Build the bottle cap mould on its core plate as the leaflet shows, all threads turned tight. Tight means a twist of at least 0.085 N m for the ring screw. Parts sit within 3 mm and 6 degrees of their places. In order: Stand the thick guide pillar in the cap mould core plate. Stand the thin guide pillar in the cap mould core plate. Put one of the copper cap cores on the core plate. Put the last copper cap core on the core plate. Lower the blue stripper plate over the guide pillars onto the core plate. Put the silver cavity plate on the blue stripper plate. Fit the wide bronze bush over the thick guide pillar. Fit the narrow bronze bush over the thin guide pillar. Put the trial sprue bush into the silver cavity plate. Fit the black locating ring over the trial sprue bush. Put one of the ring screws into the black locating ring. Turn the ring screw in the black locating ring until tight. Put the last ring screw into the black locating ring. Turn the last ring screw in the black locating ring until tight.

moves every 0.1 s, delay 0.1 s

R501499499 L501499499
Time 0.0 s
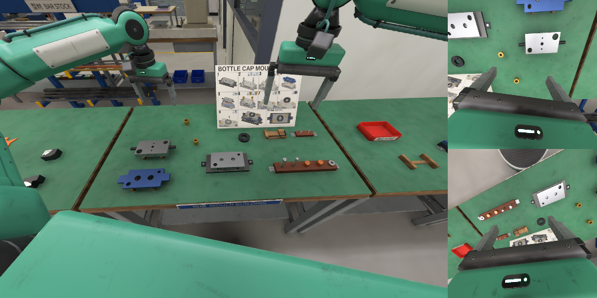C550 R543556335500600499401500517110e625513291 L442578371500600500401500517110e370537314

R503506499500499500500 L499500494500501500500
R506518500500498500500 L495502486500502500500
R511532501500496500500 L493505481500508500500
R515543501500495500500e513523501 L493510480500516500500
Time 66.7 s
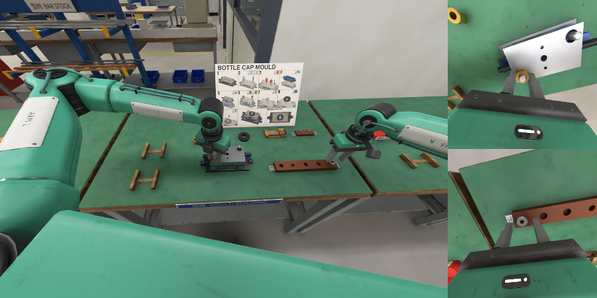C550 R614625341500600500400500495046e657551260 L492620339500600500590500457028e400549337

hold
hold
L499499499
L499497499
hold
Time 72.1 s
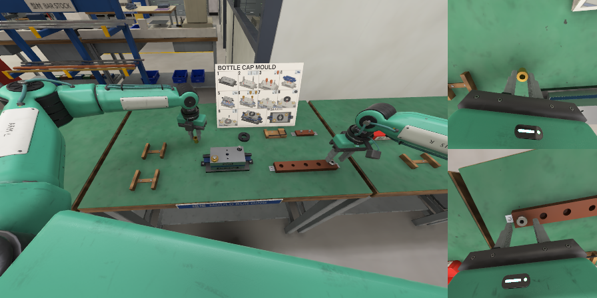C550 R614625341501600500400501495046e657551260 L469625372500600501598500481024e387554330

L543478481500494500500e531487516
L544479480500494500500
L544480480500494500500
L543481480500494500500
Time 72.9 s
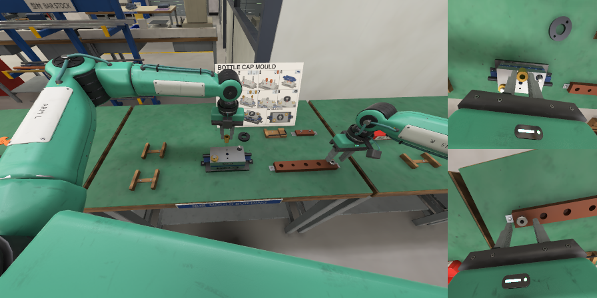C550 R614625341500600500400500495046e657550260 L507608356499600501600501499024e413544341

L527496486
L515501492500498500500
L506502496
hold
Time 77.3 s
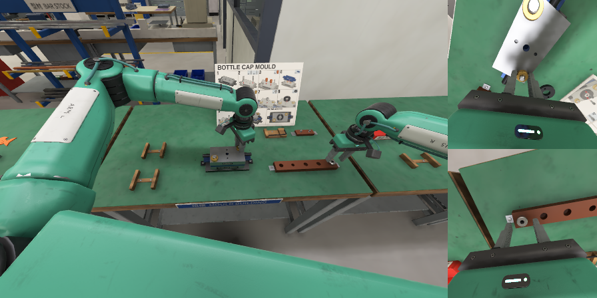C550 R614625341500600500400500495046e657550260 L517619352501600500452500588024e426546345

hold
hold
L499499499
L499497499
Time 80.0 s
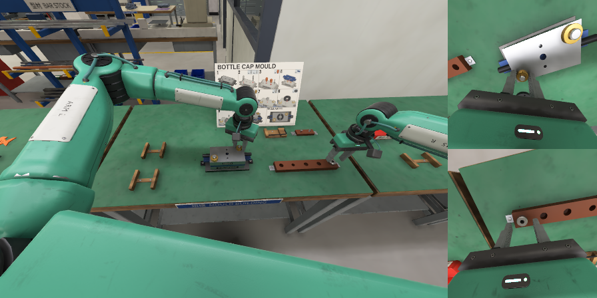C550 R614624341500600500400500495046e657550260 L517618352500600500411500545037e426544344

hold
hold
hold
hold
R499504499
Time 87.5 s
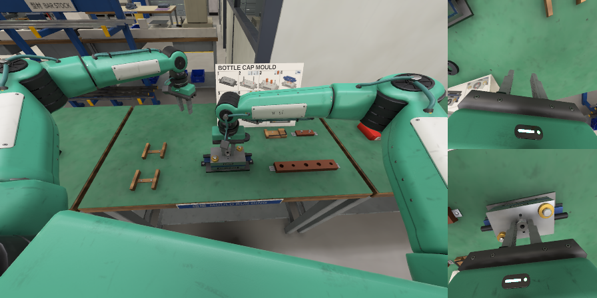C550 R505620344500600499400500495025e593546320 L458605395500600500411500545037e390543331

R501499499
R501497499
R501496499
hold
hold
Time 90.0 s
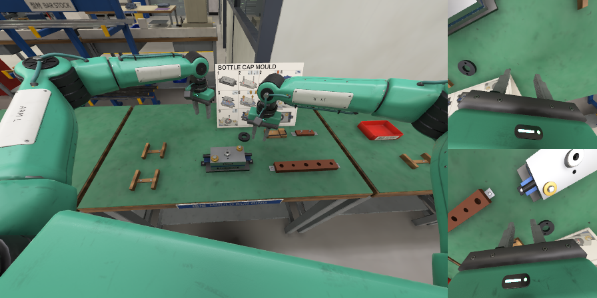C550 R540614361500600499406500533035e615543309 L480609392500600500412500547058e402544337

R551507522501515499497 L549517490500502500506
R551507523500515499500 L549517490
R550507523500515500500 L549517490501501499507
R550507523501515500500 L549518490501502499500e544510509
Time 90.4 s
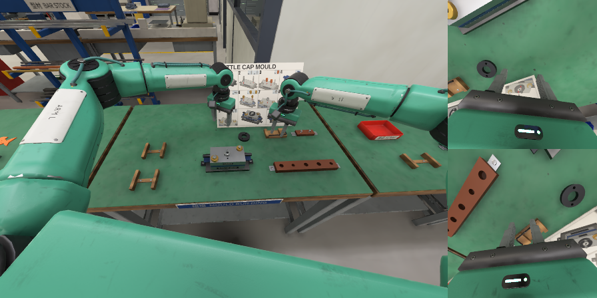C550 R562617372500600499415500553032e623546304 L501617388500600500413500549071e418547343

R550507523501515499500 L548517491500502500506
R550507522500516499500 L545518491
R549507522500516499500e499506502 L539519492500501499500
R544508521501516499500 L527517494
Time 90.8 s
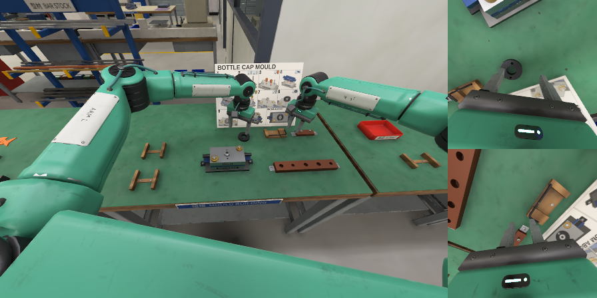C550 R584621382500600499430501572032e627549301 L521625384500600500414500551077e436551345

R536509518501514499500 L514513496
R525511511500510499500 L505507498
R515510507500505500500
R507505503501502500500
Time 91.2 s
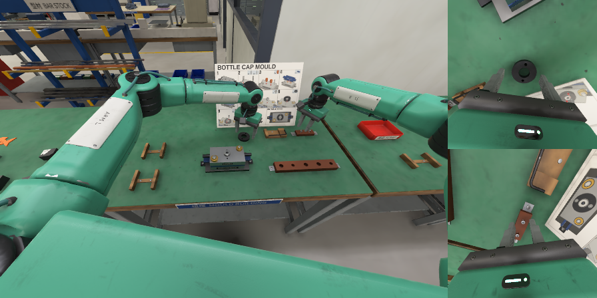C550 R598626389500600499444501583032e626552302 L527630383500600500414500551077e443555346

hold
hold
R498499499
hold
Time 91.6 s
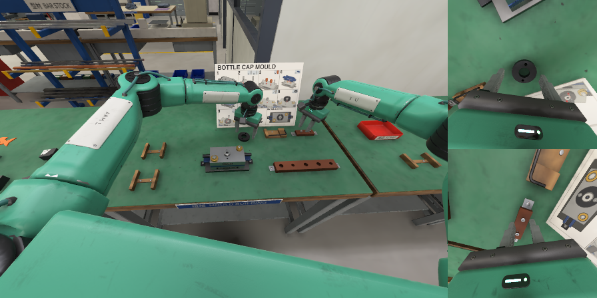C550 R599627390500600500445500583032e627553302 L527630383501600500414500551077e443555346

hold
R498499499
R497499499 L497499499
R497498499
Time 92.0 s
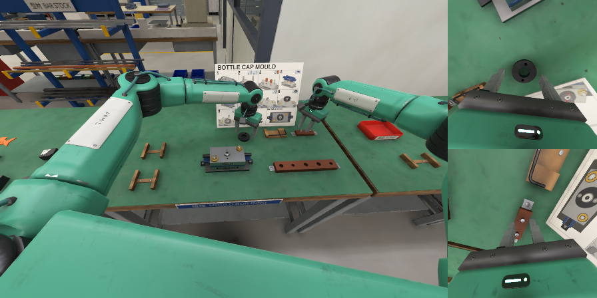C550 R599627390500600500445500583032e626553302 L527630383501600500414500551077e443555346

R498498499
hold
R499499499
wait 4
L498505500501499501500
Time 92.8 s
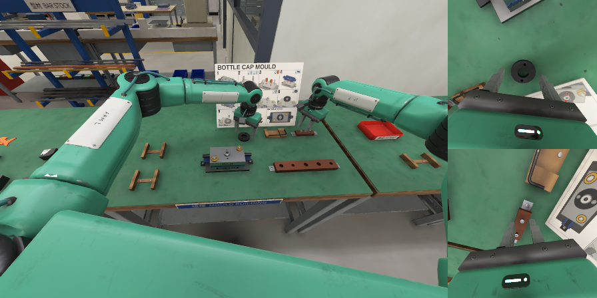C550 R598627390500600500445500583032e626553302 L527630383501600500414500551077e443555346

L498510501501497501500
L498512500
L498509500
L498505499
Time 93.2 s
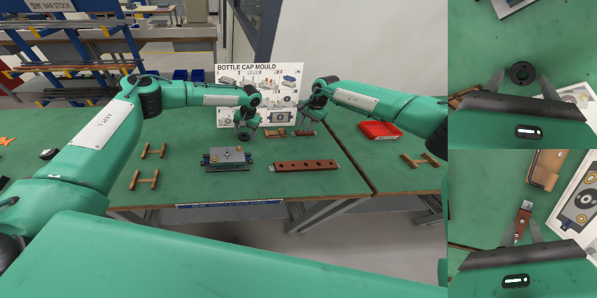C550 R598627390500600500445500583032e626553302 L526634384500600501413499549077e443557346

L499501499
hold
L499499499500500500460
L499499499500500500460
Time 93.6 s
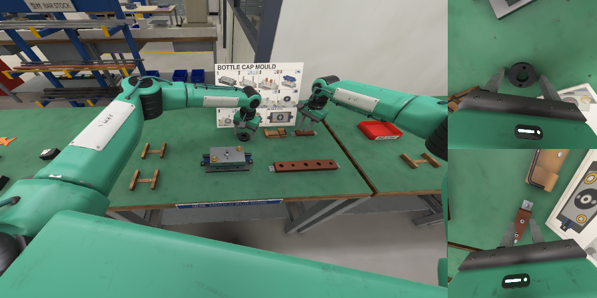C550 R598627390500600500445500583032e626553302 L526635384500600501413499549077e443558346

L499499499500500500460
L499499499500500500490
L499499499500500500490
L499499499500500500490
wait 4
L499489499500499500500e502494500
L498477497e500486500
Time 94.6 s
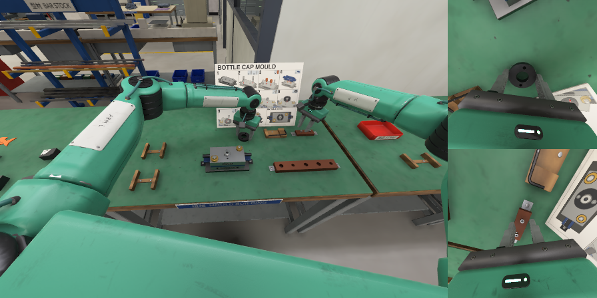C550 R598627390500600500445500583032e626553302 L526635384500600501413499549058e443558346

L493469487500497500500
L486467475500494500500
L480467466500489500500
L478470461500485500500e469478496
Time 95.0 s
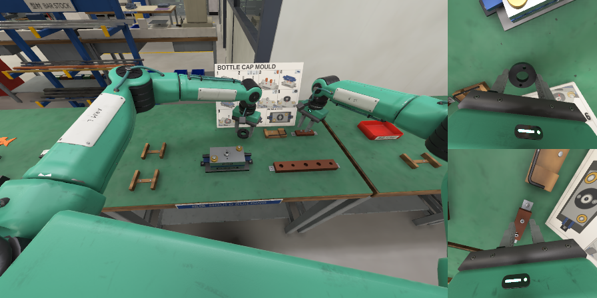C550 R598627390500600500445500583032e626553302 L524624379499600501410499544058e438551345

L477473459500485500500e470480495
L477475459500486500500e471483494
L477478459499485500500e472485493
L477482459499484500500e475488493
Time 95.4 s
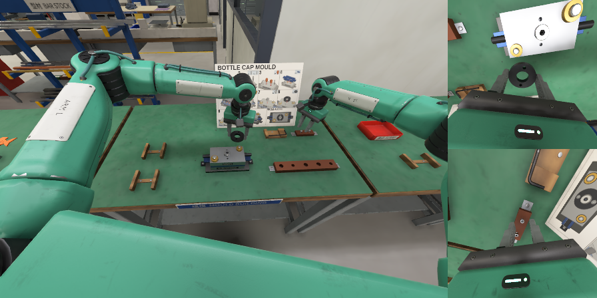C550 R599627390500600500445500583032e626553302 L514613362499600502403499525058e425542343

L478492462499484500500e479493494
L482502468500486500500e484499496
L489511480500489500500e491505499
L495514491500493500500e499508501
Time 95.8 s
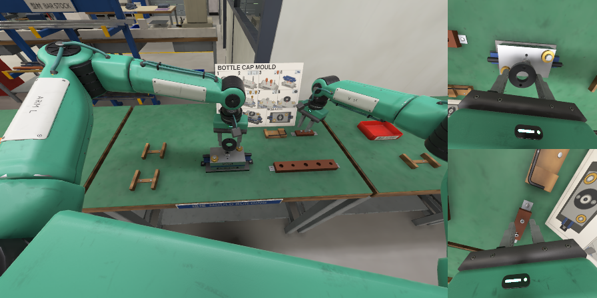C550 R599627390500600500445500583032e626553302 L506610347499600501400499502058e415538341

L498509497e501505501
Le500501500
hold
hold
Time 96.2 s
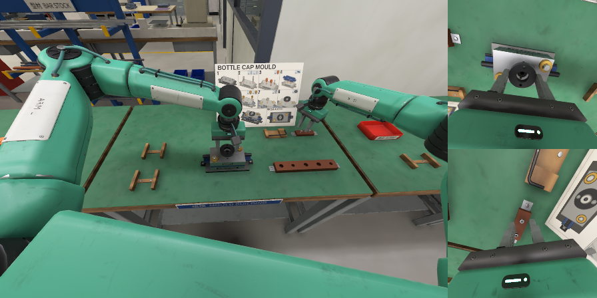C550 R598627390500600500445500583032e626553302 L505614344499600501400499496058e414539340

hold
hold
hold
L500503500499499500500
L500507500
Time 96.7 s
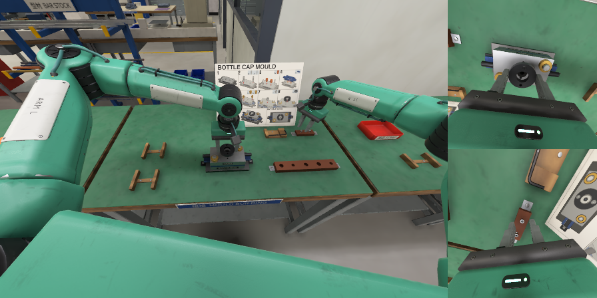C550 R599627390500600500445500583032e626553302 L505614344499600501400499496058e414539340

L500508500499499499500
L500507499
L500508499
L500508499
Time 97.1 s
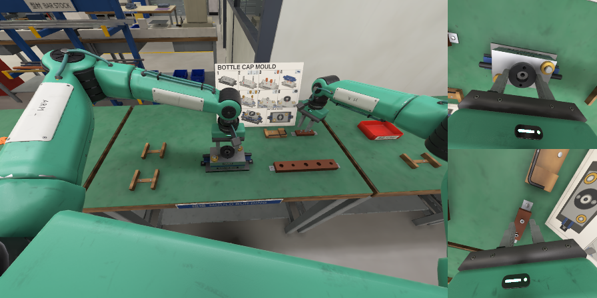C550 R599627390500600500445500583032e626553302 L505618345500600500400500495058e414542341

hold
hold
hold
L500501499500500500510
L500501499500500500509
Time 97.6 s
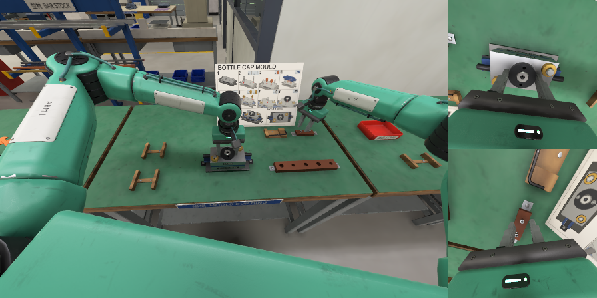C550 R599627390500600500445500583032e626553302 L505619345500600499400499495058e415543341

hold
hold
L499499499
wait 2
R499504499
R499508498499501499500
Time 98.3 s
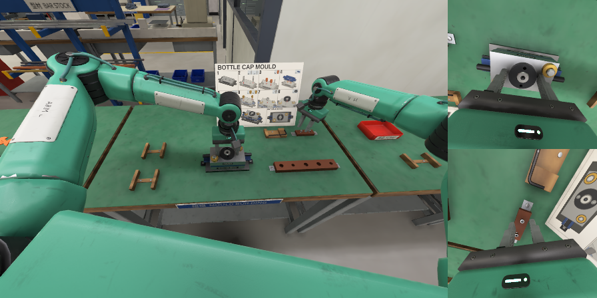C550 R599627390500600500445500583032e626553302 L505620345499600499400499495067e415543341

R499509498
R499507499500500500500
R499504499
hold
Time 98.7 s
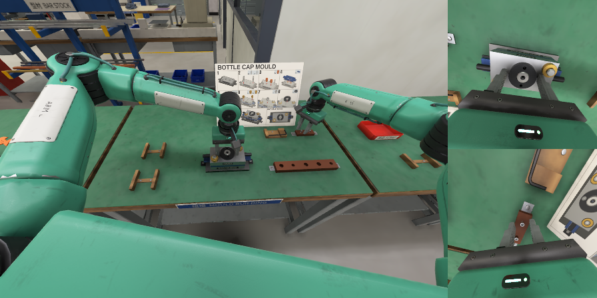C550 R598631390500600499446501584032e626555303 L505620345499600499400499495067e415543341

hold
R500499499500500500468
hold
hold
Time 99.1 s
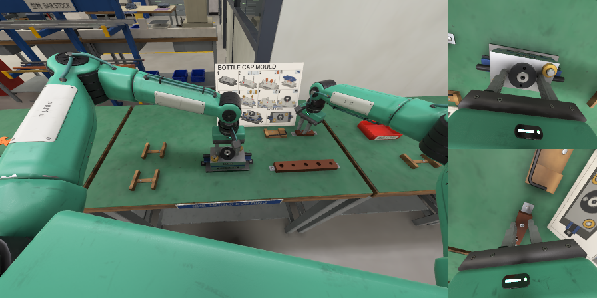C550 R599631390500600499445501584015e626555303 L505620345499600499400499495067e415543341

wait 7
R500498498
hold
hold
hold
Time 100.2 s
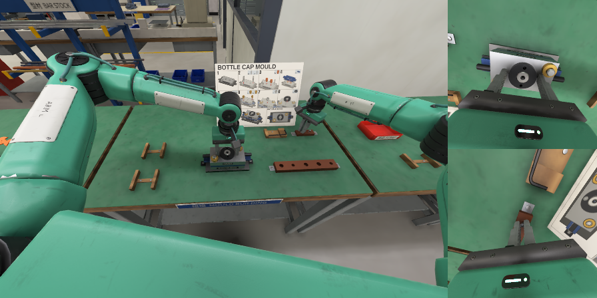C550 R599631390500600499445501584008e626555303 L505620345499600499400499495067e415543341

R500490499 L498490499
R498479498 L494480499
R490470494500498500500 L478478497
R482469490500496500500 L460483494e460490485
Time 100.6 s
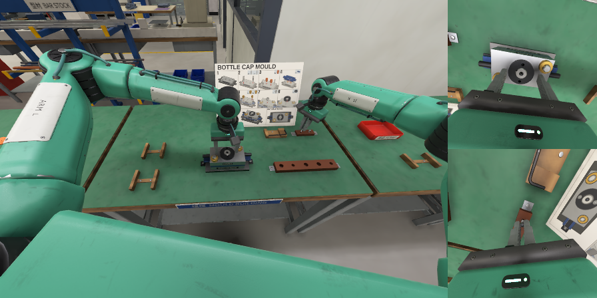C550 R598626389500600499445501584008e626553302 L503614345499600500400499495067e413541340

R474477487500490500500 L449487494
R470486484500485500500 L447488494
R466492481500482500500 L448490494
R463493480500481500500 L449490494
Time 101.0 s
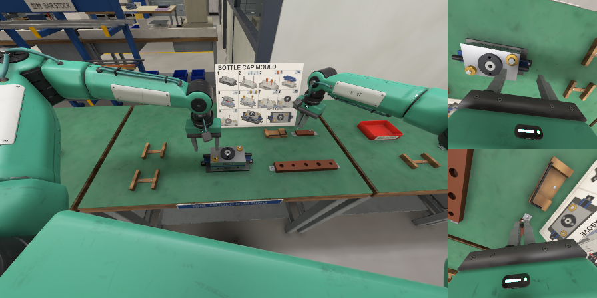C550 R587618384501600499432501573008e628548301 L482609343500600500400500495067e394538332

R459493477499481500500e494493504 L449490494e454501467
R455493475499481501500e492493506 L449489494e456501464
R454493475500481501500e491495507 L449490494e458506462
R454493475500481500500e489496508 L449491494e460509460
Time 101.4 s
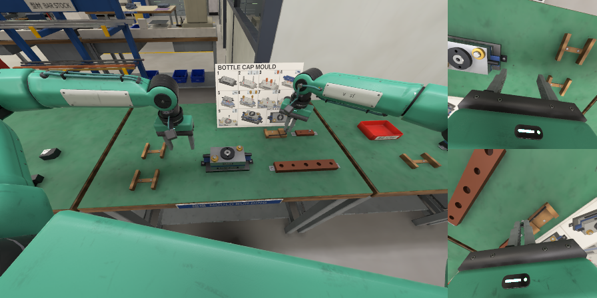C550 R569615374500600499414501551008e627545301 L460605340500600500400500495067e373539318

R455494475500481500500e487497510 L452494494e465511460
R455494475499480501500e485497511 L457496495e471511463
R456494475499481501500 L469501496
R456493475500481500500 L482504498
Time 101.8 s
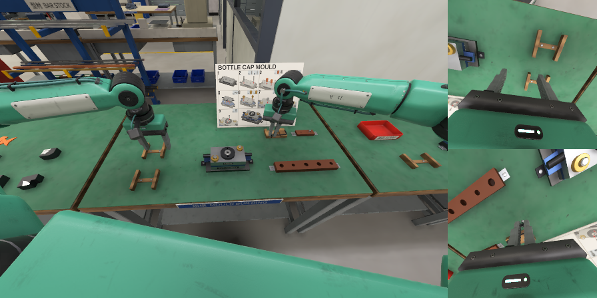C550 R548612362501600499402501520008e621542306 L439603338500600500400500495067e356545297

R456494475500481500500 L492504499
R456494475500481501500
R455493475500481501500
R456493476500481501500
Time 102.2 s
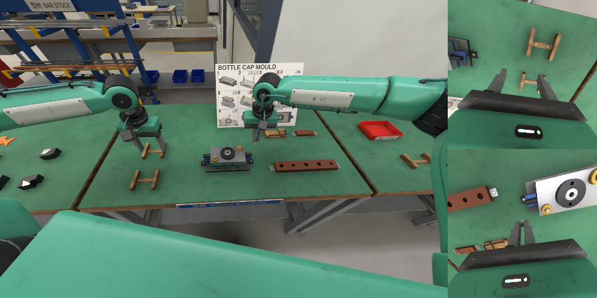C550 R531610353501600499400501495008e614541310 L437605338500600499400500495067e355546295

R459495477499481500500e472495513
R464496479499481500500
R468498481500482501500
R473500484500485501500
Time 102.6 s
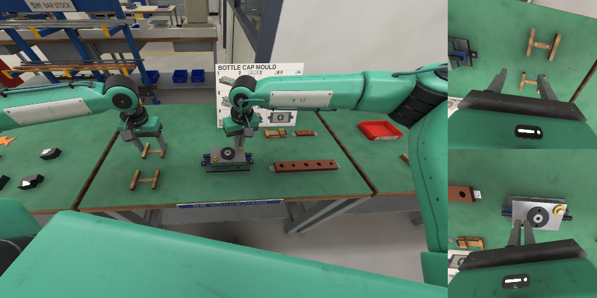C550 R514608344501600499406501467008e602539316 L437605338499600499400499495067e355546295

R479504488500490500500
R485506491500494500500
R493505494500497501500
hold
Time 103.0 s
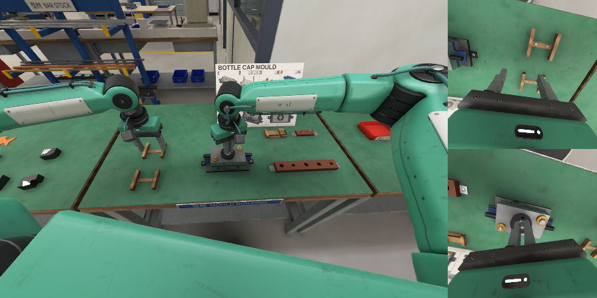C550 R505610339501600499411500454008e595541319 L437605338499600499400499495067e355546296

hold
R501499499
hold
hold
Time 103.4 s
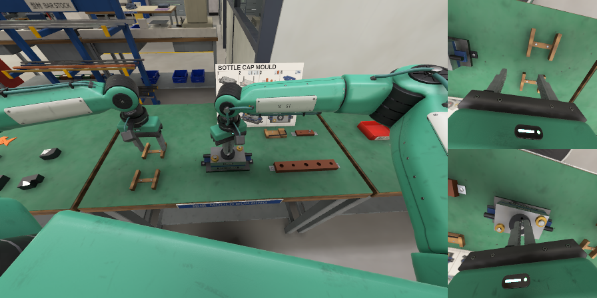C550 R505611339500600499411500454008e595541319 L437605338499600499400499495067e355546296

L502499498
R502499499
hold
hold
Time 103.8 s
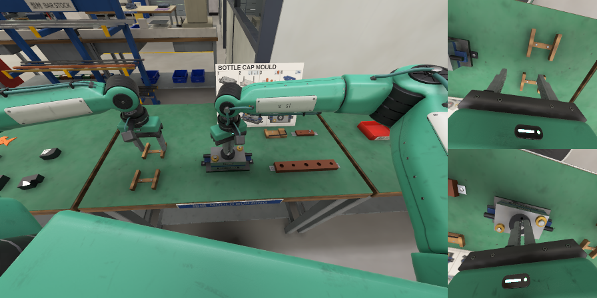C550 R505611339500600499411500454008e595541319 L437605338499600499400499495067e355546296

hold
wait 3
R501504498500499500500
R501507498
R501508498
